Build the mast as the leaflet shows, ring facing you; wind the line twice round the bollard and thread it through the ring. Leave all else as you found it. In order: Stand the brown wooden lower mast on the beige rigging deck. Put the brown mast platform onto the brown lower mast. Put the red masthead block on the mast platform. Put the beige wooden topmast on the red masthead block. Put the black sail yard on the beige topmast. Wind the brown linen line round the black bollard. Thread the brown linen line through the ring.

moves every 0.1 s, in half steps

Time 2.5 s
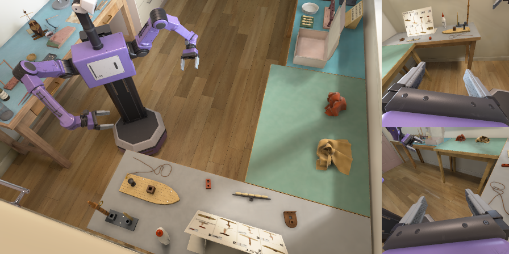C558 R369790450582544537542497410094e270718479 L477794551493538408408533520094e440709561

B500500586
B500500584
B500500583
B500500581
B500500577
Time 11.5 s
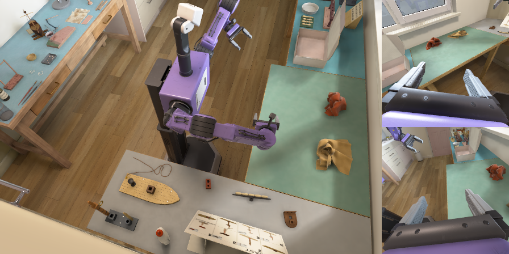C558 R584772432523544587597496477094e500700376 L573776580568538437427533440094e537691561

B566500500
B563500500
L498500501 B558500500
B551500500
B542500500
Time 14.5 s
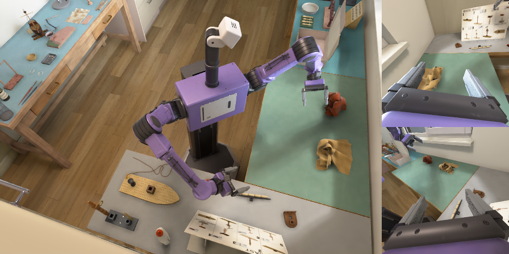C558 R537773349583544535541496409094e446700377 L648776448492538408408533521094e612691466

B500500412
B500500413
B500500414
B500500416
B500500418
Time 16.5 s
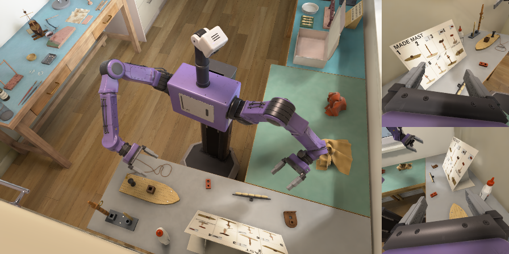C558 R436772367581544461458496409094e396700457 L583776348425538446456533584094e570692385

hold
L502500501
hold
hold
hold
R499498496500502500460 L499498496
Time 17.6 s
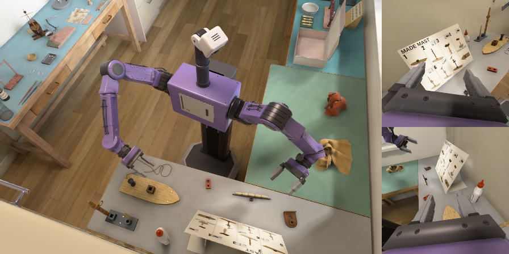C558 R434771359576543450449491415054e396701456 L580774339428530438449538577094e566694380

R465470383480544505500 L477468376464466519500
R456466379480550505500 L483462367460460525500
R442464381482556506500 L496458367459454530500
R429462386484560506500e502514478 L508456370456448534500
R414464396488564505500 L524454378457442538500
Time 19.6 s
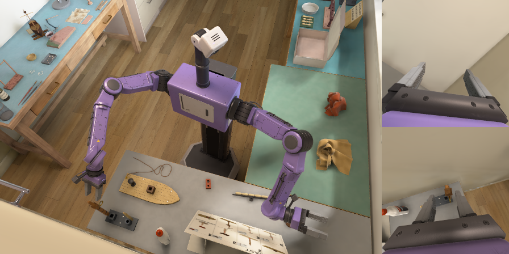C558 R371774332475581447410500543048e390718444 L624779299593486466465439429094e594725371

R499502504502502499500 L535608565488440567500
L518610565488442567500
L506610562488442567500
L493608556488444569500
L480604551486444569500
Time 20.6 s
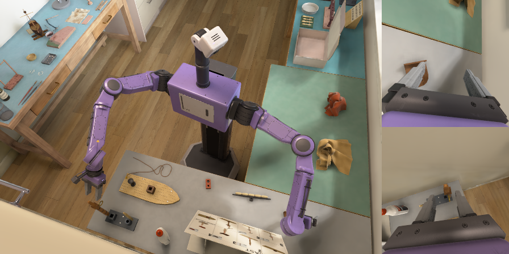C558 R370774332475582448410500544048e391718444 L620822320557575534581455463094e606747377

L449544491484450568500
L458532487485458558500
L467522485488468546500
L478512488490478530500
R500500500 L486506492493488517500
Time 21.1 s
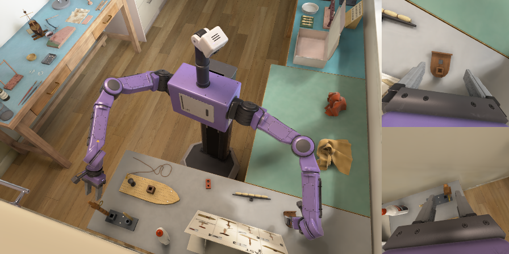C558 R370774332475582448410500544048e391718444 L610831318504594535600497498094e607749377

L493502496498494508500
hold
L500500500
hold
hold
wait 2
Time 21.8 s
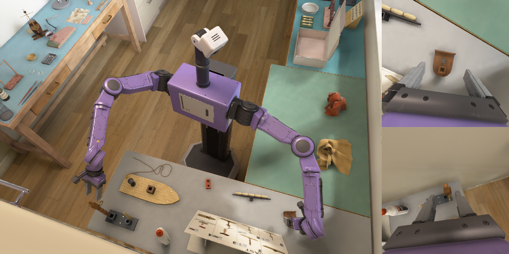C558 R370774332475582448410500544048e391718444 L610831317500594534600500500094e607749377

R499500502
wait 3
R498502499
R497504497
R494514492502500501500
R489524487
R485538479
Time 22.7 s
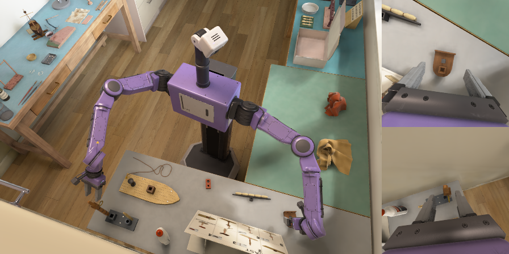C558 R369776331475582449410500544048e391720442 L610831317500594534600500500094e607749377

R482546475501498498487
R482550473
R484546473
R487536478
R491524485499500502500
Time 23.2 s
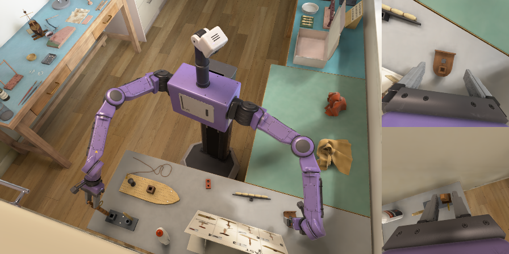C558 R366786325476583449410500543035e393728436 L610831317500594534600500500094e607749377

R494514492
hold
hold
R500502500
R500502500500500500465
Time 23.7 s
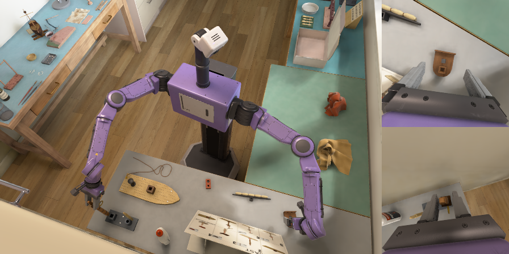C558 R365788324475582449410500543035e393730434 L610831317500594534600500500094e607749377

hold
hold
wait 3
R500496500
R500490500
R500474500
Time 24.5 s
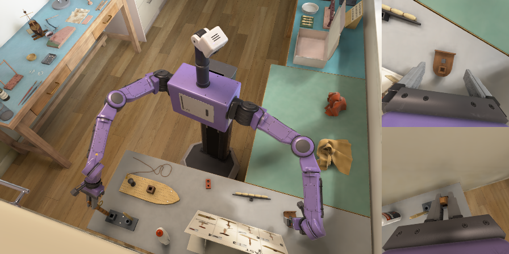C558 R365788324475582449410500543016e393730434 L610831317500594534600500500094e607749377

R500458500
R501438502
R507424506
R519422513
R536430522500498500500
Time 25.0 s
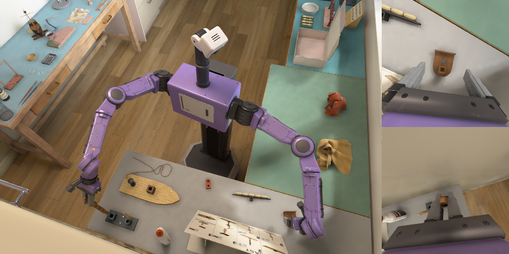C558 R366775325475582449410500543016e394724436 L610831317500594534600500500094e607749377

R561450535500496500500
R582468549500494500500
R600482560500492500500
R611492567501492498500
R618496569501490498500
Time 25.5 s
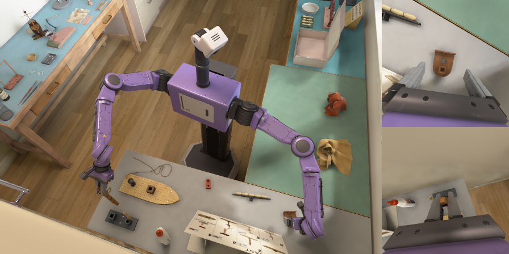C558 R384767335477582447408499539016e392712448 L610831317500594534600500500094e607749377

R620498569501490498500e506452549
R620498569500490500500e509454544
R616502570500492500500
R607506564500492500500
R595514556
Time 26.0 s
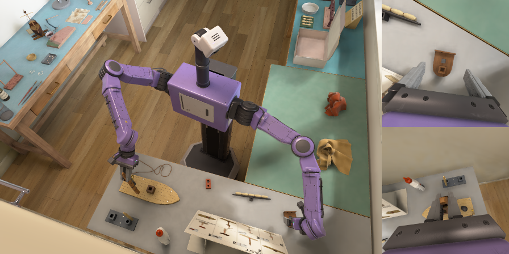C558 R410767350481581445405500533016e393703458 L610831317500594534600500500094e606749377

R574524542502494499500
R552534530
R529536516
R514534508
R503524503
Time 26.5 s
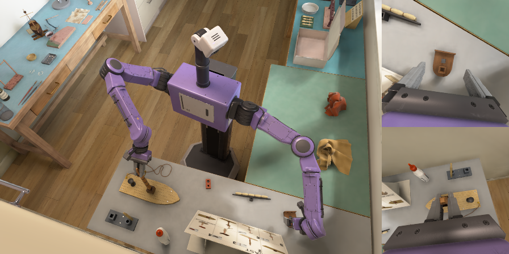C558 R422773356482582445405500530016e395702457 L610831317500594534600500500094e606749377

R499514502
hold
R500502500
hold
R500500500
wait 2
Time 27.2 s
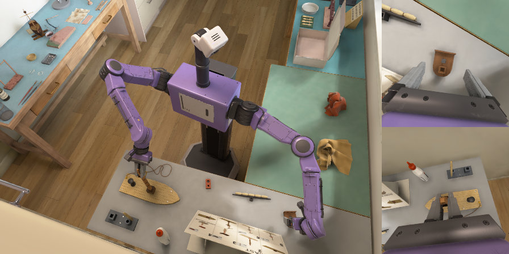C558 R422775357483582445405500530016e394702457 L610831317500594534600500500094e606749377

hold
R498500501
R498504501
R498506501
R498510501499500502500
R498510501
R499512502
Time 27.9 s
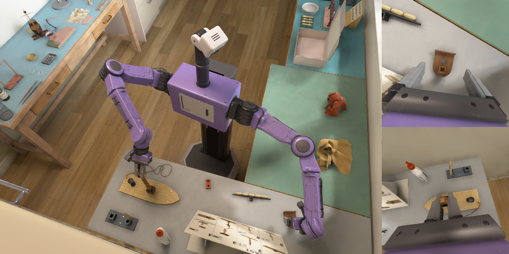C558 R421777357482582445405499530016e394702457 L610831317500594534600500500094e606749377

R501512502
R501514502
R500514500
R500516500
R498520499
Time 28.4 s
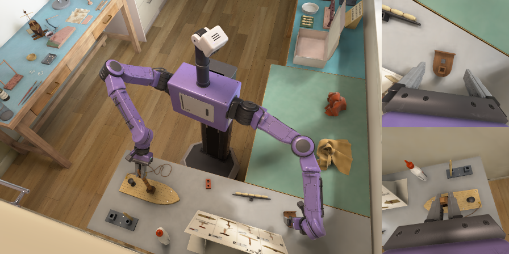C558 R421778357482581445405499530016e394703456 L610831318500594534600500500094e606749377

R498522499502500499500
R496524499
R498524499
R498524499
R498524499
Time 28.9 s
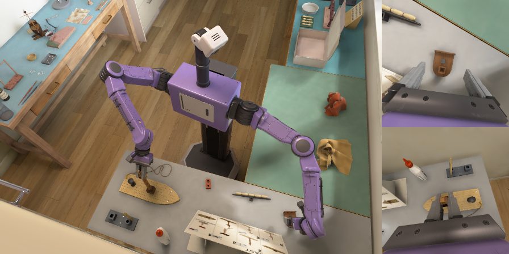C558 R421781357482581445405499530016e394704455 L610831318500594534600500500094e606749377

R498526499
R498526499
R498526499
R498524499
R498524499
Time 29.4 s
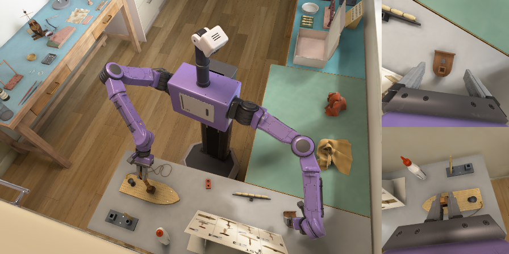C558 R421784357482581445405499530016e394705454 L610831318500594534600500500094e606749377

R498524499
R498522499
R498520499
hold
R498516501
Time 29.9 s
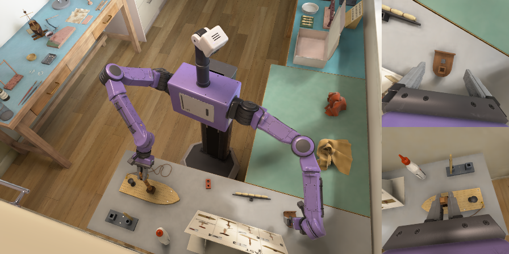C558 R421786357482581445405499530016e394706453 L610831318500594534600500500094e606749377

hold
R498514501
R496508499
R496506499
R496502499
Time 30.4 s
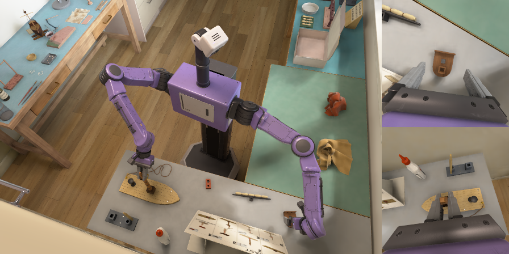C558 R421786357482581445405499530016e393706453 L610831317500594534600500500094e606749377

R498500499
hold
hold
hold
R499500502502500501522 L499502502
L499504504
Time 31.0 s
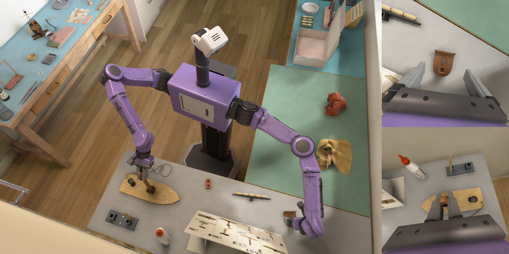C558 R421786357482582445405500530016e393706453 L610831317500594534600500500094e607749377

L496512507
R499498502 L494522513
R502492507 L493534517
R503482511 L492542521500500500489
R507470520 L495542519
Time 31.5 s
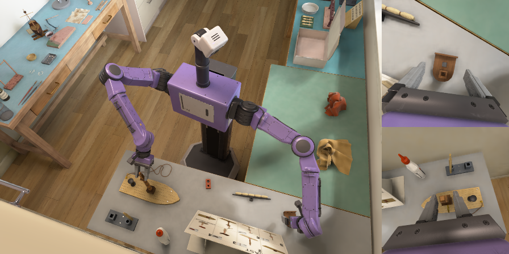C558 R421785358482582446405499530038e393705454 L608837320500594535600500500083e607750378

R507460527 L497540518
R503454536500498500500e498478545 L498532514
R492452537500496500500 L499524510
R469458539500492500500 L498514506
R447470538500488500500 L499506504498500499462
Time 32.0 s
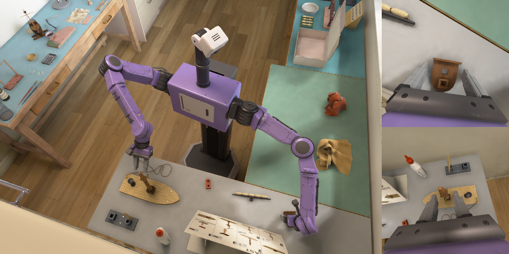C558 R421775365483582445404499528038e392702464 L608843323500594535600500500083e607751378

R419482534500482500500
R402492534500478500500
R390496533501476498500 L500500500500500500500
R386500532500474500500
R388500530500474500500
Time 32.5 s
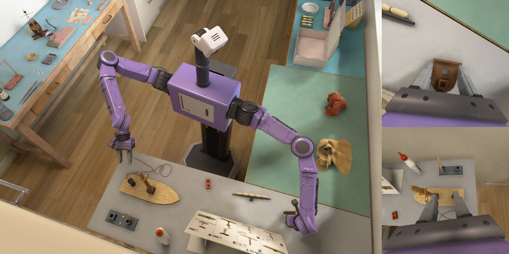C558 R400773373493582443401500512038e381712483 L608844323500594534600500500060e607751378

R395502530500476500500
R412500526500480500500
R430500521500484500500
R455500513
R474500505502494501500
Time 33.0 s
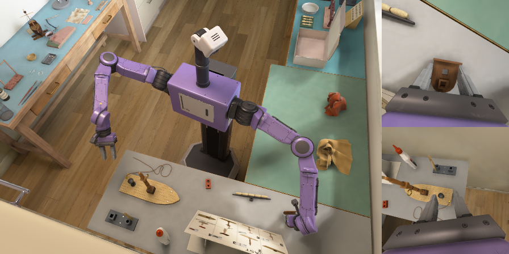C558 R381773378502582442400501497038e376723494 L608844323500594534600500500060e607751378

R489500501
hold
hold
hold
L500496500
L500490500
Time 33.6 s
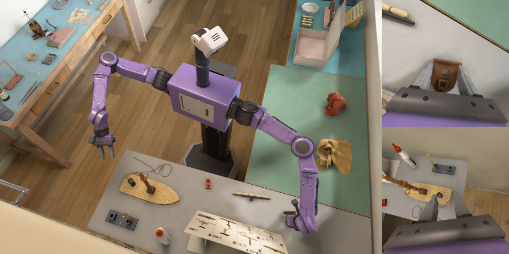C558 R380773379503582443400500496038e376723494 L608844323500594534600500500060e607751378

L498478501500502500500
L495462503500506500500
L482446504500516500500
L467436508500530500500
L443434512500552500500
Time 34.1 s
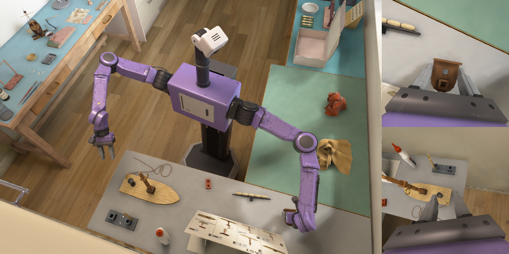C558 R380773379503582443400500496038e376723494 L604833324504594533599500488061e611752383

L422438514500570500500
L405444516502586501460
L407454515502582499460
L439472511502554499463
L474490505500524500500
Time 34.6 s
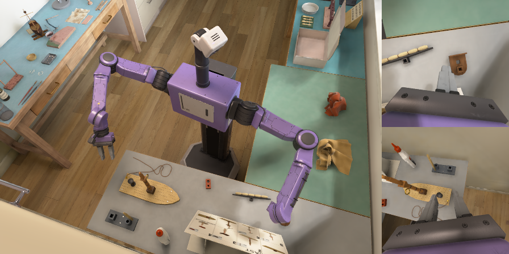C558 R379773379503582443400500496038e376723494 L587823327521594527579499439000e613752385

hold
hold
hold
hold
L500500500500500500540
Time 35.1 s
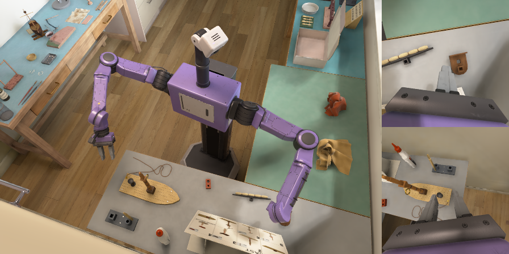C558 R380773378503582443400500496038e376723494 L587823327521594527579500439000e613752385

L502500499500498500540
L507504498500494500540
L517510492502486499540
L529518485505476497540
L541524478509464496516
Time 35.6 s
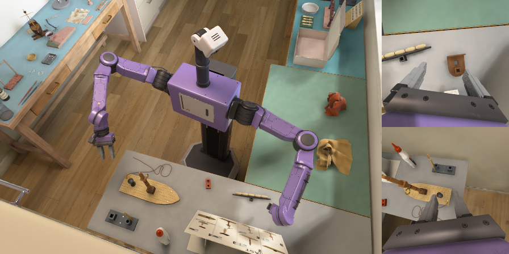C558 R380773379503582443400500496038e376723494 L591825325519593530585500447094e612751384

L549530472509458496500
L549528472509458496500
L542524476507464496500
L527516484505476497500
L515508491502488499500
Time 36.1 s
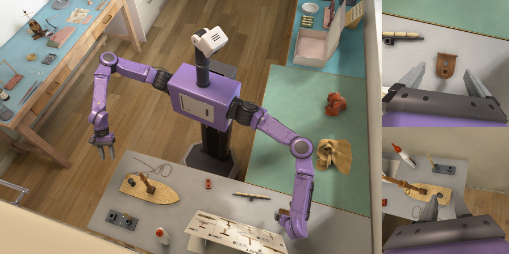C558 R380773378503582443400500496038e376723494 L599831320512591541596501471094e605748375

L507504498500496500500
hold
L500500500
hold
hold
L500502500
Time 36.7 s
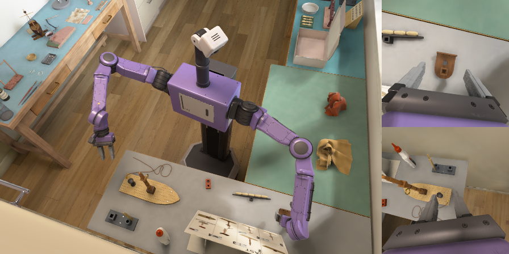C558 R380773378503582443400500496038e376723494 L600831320511591541596501472094e604748374

L501504502
L502514507
L503522511500498500500
L504534516
L506540518500498500489
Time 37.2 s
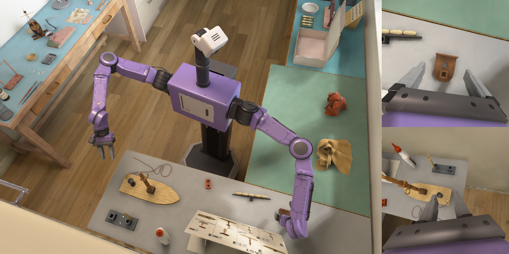C558 R380773379503582443400500496038e376723494 L600835321511591541596501473094e604749374

L505542520
L504538518
L503530513
L503522511
L502512507
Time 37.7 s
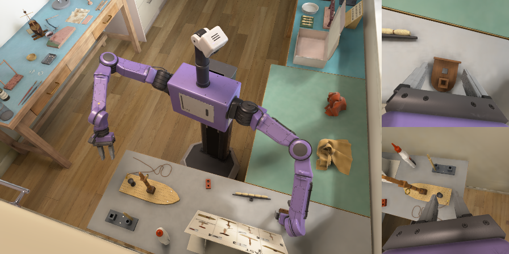C558 R380773378503582443400500496038e376723494 L601843325511591541596501473083e604751374

L501506504
hold
L500502500
hold
L500500500500500500462
hold
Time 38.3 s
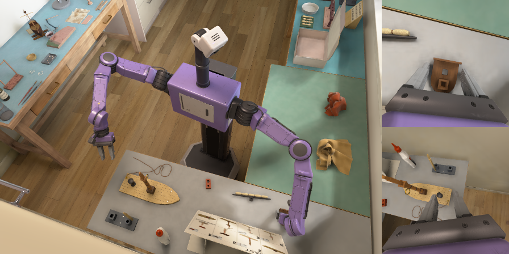C558 R380773378503582443400500496038e376723494 L601843325511591541596501473061e605751375

hold
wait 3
L500496500
L500490500
L498476499500502500500
L493462502500506500500
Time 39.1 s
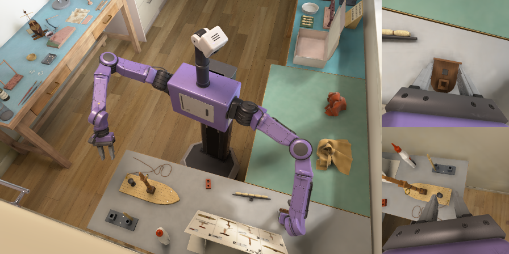C558 R380773378503582443400500496038e376723494 L601842325511591541596501473060e605751375

L481446503500518500500
L465436507500532500500
L442432509501554498500
L422436513501572498500
L403440516501588498500
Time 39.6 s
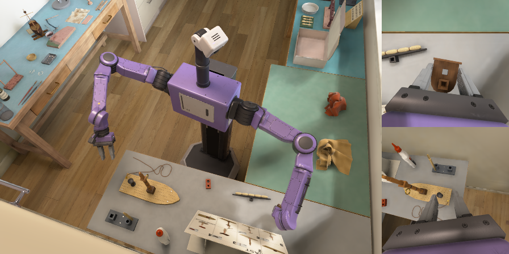C558 R380773379503582443400500496038e376723494 L592829327523591535584500446060e610750381

L391444514502596501500
L384446515502600501500
L382448514502602501500
L380450514500602500500
L379448513500602500500
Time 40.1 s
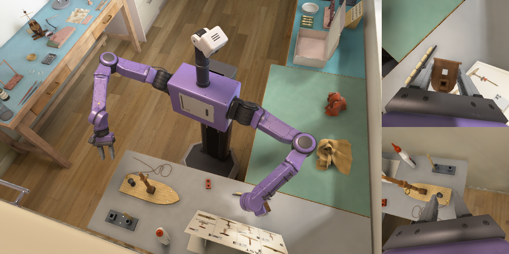C558 R380773378503582443400500496038e376723494 L567817330541591510522500402060e606746377

L377448513500602500500
L377448513500604500500
L375448512502604501500
L373448512502604501500
L370448513502602501500e456464472
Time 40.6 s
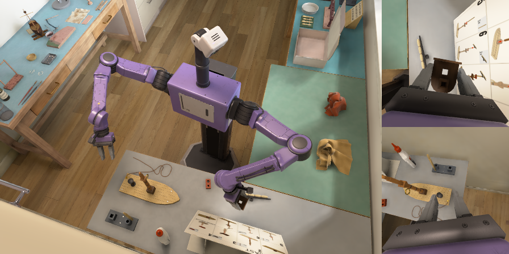C558 R380773379503582443400500496038e376723494 L539805333537590477445501417060e597736369

L368448515501602502500
L367448517501602502500
L365448518501604502500
L364448520499604502500
L364448522501604502500
